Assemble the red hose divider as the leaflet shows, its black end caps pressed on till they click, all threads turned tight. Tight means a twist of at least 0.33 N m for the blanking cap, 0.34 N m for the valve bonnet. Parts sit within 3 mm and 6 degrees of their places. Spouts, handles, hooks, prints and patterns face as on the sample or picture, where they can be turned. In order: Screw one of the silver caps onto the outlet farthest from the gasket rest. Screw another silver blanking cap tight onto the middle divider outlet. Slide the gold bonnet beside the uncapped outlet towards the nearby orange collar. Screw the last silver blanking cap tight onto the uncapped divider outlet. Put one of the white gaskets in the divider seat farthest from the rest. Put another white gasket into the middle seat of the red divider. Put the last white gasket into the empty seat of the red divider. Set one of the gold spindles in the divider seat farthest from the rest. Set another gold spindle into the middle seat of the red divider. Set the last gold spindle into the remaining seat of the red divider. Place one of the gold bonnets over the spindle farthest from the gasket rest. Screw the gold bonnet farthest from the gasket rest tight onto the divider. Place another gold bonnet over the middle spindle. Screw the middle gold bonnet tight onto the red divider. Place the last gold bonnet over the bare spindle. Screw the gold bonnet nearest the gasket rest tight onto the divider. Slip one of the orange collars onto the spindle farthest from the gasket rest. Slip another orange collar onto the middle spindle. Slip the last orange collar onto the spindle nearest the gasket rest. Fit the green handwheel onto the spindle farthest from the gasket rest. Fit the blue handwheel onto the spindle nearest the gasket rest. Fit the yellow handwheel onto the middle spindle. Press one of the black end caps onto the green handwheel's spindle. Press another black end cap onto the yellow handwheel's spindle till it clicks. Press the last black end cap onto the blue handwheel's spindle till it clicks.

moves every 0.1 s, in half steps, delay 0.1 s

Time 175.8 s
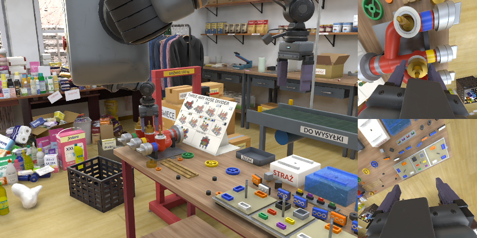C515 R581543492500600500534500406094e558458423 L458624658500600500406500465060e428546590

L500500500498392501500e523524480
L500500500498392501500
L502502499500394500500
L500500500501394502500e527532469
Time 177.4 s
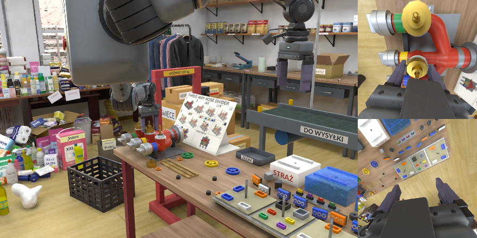C515 R581543492500600500534500406094e558458424 L458624658500600500586500552060e444565569

L502500499500394500500
L500500500500394500500
L500500500501394502500
L500500500499392503500
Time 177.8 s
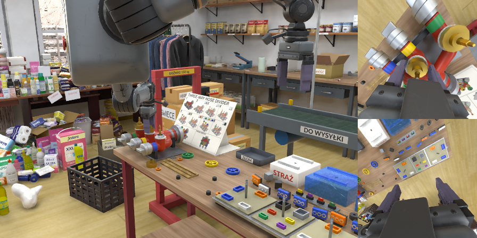C515 R581543492500600500534500406094e558458423 L459624658501600500520500598060e446565568

L500500500500392500500
L498500501500394500500
L500500500500394500500e509492509
L501500502500394500500
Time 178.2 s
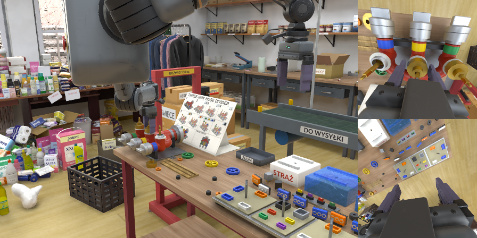C515 R581543492500600500534500406094e558458423 L459624658500600500441500580060e448564570

L500500500500396500500
L500500500498406501500
L500500500498424501460
L500500500501454502460
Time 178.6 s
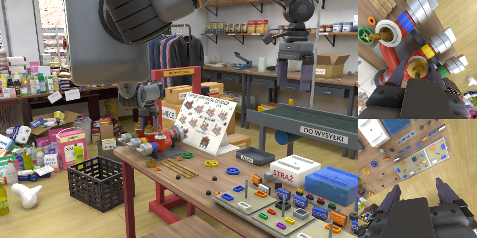C515 R582543492500600500534500406094e558457423 L459624658501600500401501514060e452561573

L499500498501480502460
L499500498500494500500
hold
L501500502500500500460
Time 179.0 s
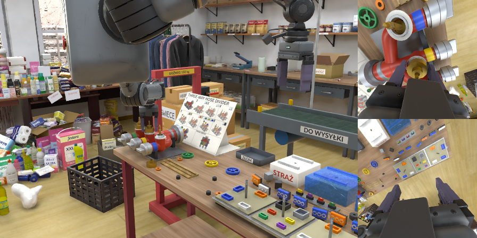C515 R581543492500600500534500406094e558457423 L458624658500600500400500492050e453560575

L501500502500500500490
L501500502500500500490
L501500502500500500490
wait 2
L501500502500534500500
L501500502500570500500
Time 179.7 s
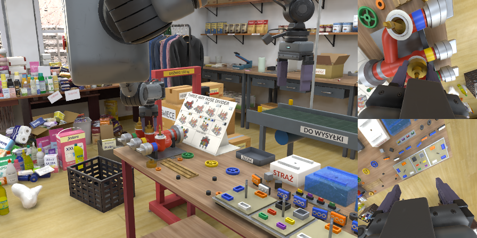C515 R581543492500600500534500406094e558457423 L458624658500600500400500495049e453560575

L501500502500592500500
L501500502500602500500
L501500502500606500500
L503500501500608500500
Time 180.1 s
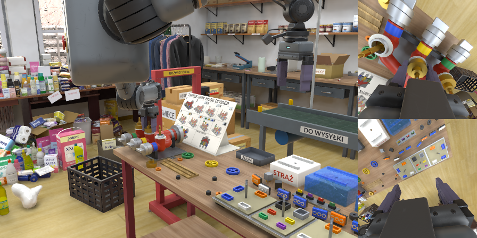C515 R581543492500600500534500406094e558457423 L458624658500600500421500562049e450562571

L503500501500608500500
L503500501500606500500
L503500501500606500500
L503498501500608500500
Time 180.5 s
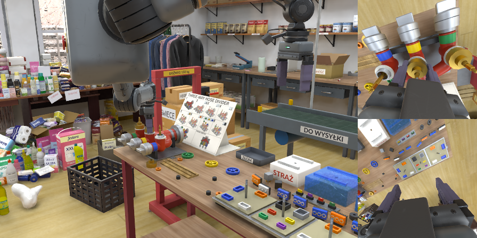C515 R581543492500600500534500406094e558457424 L458624658500600500493500600049e447564569

L504498498500608500500
L504498498500606500500
L504498498500606500500
L504498498500608500500
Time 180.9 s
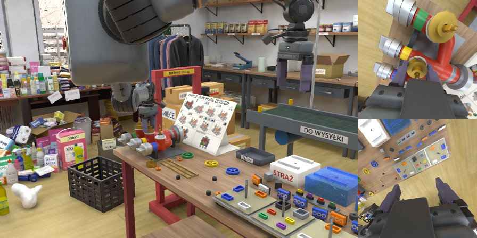C515 R581543492500600500534500406094e558457424 L458624658500600500569500573049e445565569

L504498498500608500500e488494512
L504498498500606500500
L501498497500606500500
L501498497500608500500
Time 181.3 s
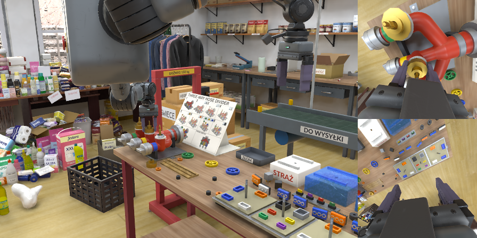C515 R581543492500600500534500406094e558458423 L458624658500600500600500499049e443563571

L501498497500608500500
L501498497500602500500
L501498497500576500500
L501498497500548500500
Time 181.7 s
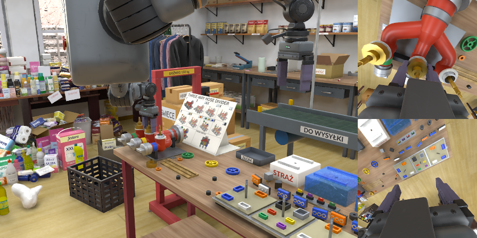C515 R581543492500600500534500406094e558457423 L459624658500600500570500428049e440561576

L501498497499538498500e491490513
L501498497499536498500
L501496497500534500500
L499496498499538498500
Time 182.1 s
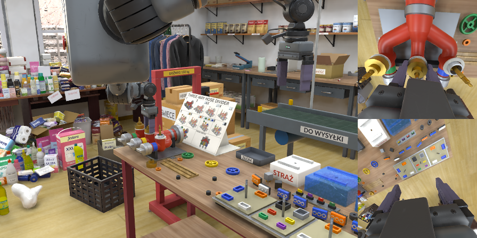C515 R581543492500600500534500406094e558457423 L459624658500600500545500411049e438558579

L499496498499564498500
L499496498500588500500
L499496498500574500500
L500496500499548498500
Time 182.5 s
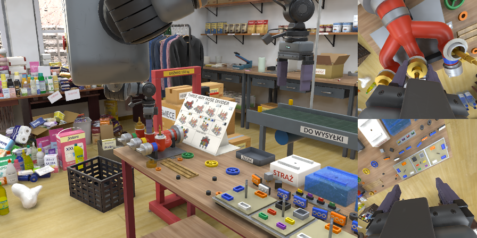C515 R581543492500600500534500406094e558457423 L459624658500600500494500400049e435555583

L500496500499538498500
L500496500499536498500
L500496500500534500500
L500496500500538500500
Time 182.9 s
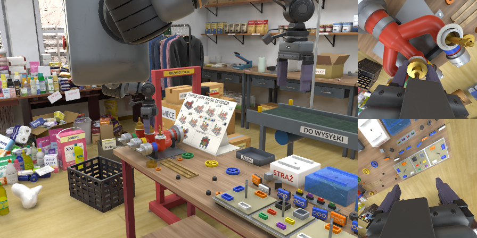C515 R581543492500600500534500406094e558457423 L459624658500600500464500407049e433552585

L500496500499564498500
L500496500500592500500
L500496500500604500500e483478520
L500496500500606500500
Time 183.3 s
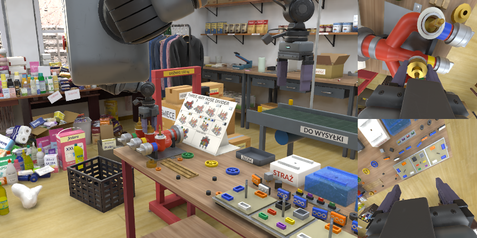C515 R581543492500600500534500406094e558457423 L458624658500600500419500441049e429548589

L501496502500608500500
L501496502500604500500e490478516
L501496502500586500500
L503496501500566500511
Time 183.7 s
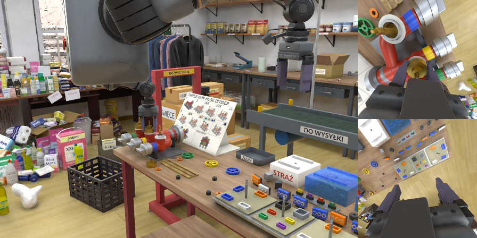C515 R581543492500600500534500406094e558457423 L458624658500600500401500516049e426544592

L503496501500542500500
L503496501500524500500
hold
L503494501500502500500
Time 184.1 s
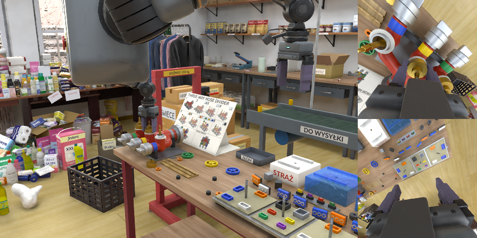C515 R581543492500600500534500406094e558457423 L458624658500600500410500544051e425542594

hold
hold
hold
hold
L500502500500472500500
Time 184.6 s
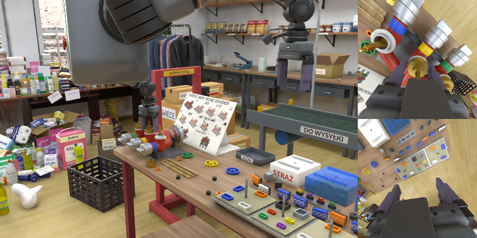C515 R581543492500600500534500406094e558457423 L459624658500600500410500544060e425541594

L500502500500440500500
L500502500500418500500e514520487
L500502500500402500500
L500504500500394500500
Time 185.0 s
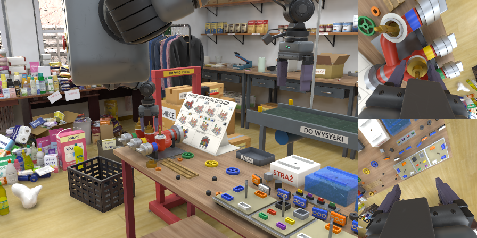C515 R581543492500600500534500406094e558457423 L459624658500600500400500496060e426544592

L498502501500392500500
L500500500500394500500e520526481
L502500499500394500500
L502500499500394500500
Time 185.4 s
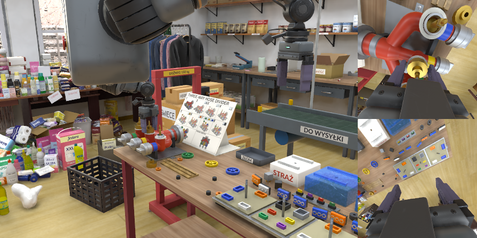C515 R581543492500600500534500406094e558458423 L459624658500600500435500424060e430549589

L500500500500394500500e525526474
L500500500498392501500
L499502498498392501500
L499500503501394502500
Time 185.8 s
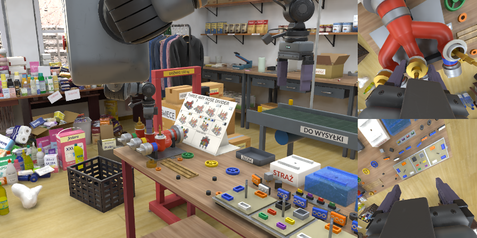C515 R582543492500600500534500406094e558457424 L459624658500600500513500401060e435555583

L500500500501394502500
L502500499500394500500
L500500500500394500500
L500500500501394502500
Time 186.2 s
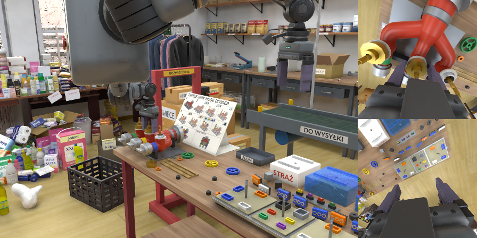C515 R581543492500600500534500406094e558457424 L459624658500600500582499443060e440560576

L500500500501394502500
L500500500500394500500
L498500501500394500500
L500500500501394502500
